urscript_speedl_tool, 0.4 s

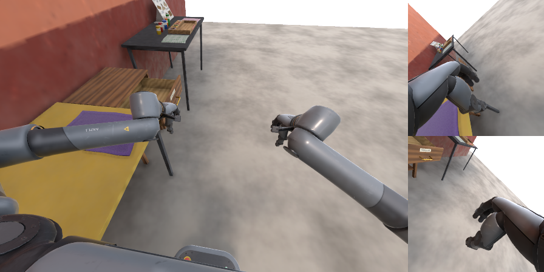R 287 448 393, 3 100 8, 14 -8 99, 51, tips 17 13 124, 27 80 125, 6 81 125, -16 81 121. L -128 445 456, 2 100 8, -16 9 -98, 51, tips 17 -13 124, 27 -80 125, 6 -81 125, -16 -80 121. Base. Head 9 49. Camera 828, 0 75 66, 100 0 0

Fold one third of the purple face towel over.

speedl(in_tool([0.000, 0.000, 0.000, 0.00, 0.00, 0.00]), a=5) # right
rq_move(119) # right
set_thumb([0.000, 0.000, 0.000]) # right
set_index([0.000, 0.000, 0.000]) # right
set_middle([0.000, 0.000, 0.000]) # right
set_ring([0.000, 0.000, 0.000]) # right
speedl(in_tool([0.000, 0.000, 0.000, 0.00, 0.00, 0.00]), a=5) # left
rq_move(119) # left
set_thumb([0.000, 0.000, 0.000]) # left
set_index([0.000, 0.000, 0.000]) # left
set_middle([0.000, 0.000, 0.000]) # left
set_ring([0.000, 0.000, 0.000]) # left
set_base([0.245, 0.000, 0.000])
set_head([0.00, 0.00])
